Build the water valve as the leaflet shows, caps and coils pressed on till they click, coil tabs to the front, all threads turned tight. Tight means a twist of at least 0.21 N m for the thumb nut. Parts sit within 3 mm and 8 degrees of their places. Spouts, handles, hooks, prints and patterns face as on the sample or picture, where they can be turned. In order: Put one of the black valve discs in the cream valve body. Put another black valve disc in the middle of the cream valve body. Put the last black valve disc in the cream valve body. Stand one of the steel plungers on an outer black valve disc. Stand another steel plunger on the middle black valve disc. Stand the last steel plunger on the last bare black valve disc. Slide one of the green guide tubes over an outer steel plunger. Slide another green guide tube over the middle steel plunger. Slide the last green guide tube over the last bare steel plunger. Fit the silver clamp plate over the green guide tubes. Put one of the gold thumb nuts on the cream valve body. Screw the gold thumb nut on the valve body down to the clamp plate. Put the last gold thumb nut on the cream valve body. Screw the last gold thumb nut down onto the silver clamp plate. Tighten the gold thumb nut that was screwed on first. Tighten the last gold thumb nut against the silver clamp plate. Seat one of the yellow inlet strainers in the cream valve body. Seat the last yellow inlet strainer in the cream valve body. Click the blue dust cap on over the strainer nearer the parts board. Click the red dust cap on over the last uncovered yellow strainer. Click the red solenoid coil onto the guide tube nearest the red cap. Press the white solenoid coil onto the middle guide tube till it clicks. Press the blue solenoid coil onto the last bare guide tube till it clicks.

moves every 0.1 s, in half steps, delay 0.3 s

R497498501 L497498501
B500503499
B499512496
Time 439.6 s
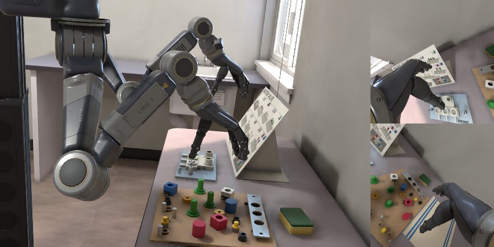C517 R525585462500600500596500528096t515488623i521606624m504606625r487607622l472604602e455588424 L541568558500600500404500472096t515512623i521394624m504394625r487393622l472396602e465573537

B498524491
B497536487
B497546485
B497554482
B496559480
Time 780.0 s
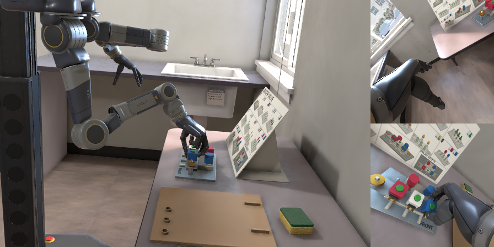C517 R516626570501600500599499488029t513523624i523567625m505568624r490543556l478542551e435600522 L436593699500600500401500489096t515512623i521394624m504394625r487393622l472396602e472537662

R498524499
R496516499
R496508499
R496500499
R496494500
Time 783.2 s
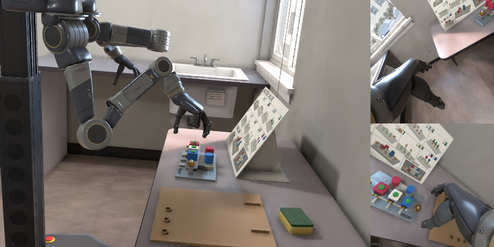C517 R512603557500600500599500488084t515497625i524596626m506596625r490540566l478539559e439598517 L436593699500600500401500489096t515512623i521394624m504394625r487393622l472396602e472537662

hold
hold
hold
hold
hold
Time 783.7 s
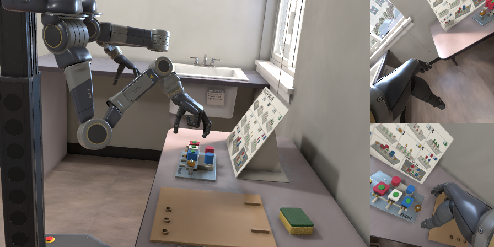C517 R512603557500600500599500488084t515497625i524596626m506596625r490540566l478539559e439598517 L436593698500600500401500489096t515512623i521394624m504394625r487393622l472396602e472537662

hold
hold
hold
hold
hold
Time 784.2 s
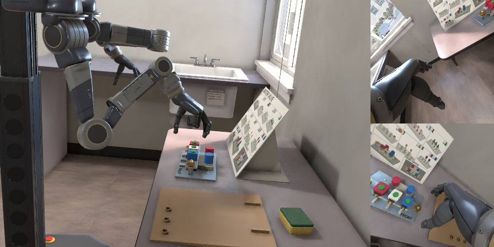C517 R512603557500600500599500488084t515497625i524596626m506596625r490540566l478539559e439598517 L436593699500600500401500489096t515512623i521394624m504394625r487393622l472396602e472537662

done
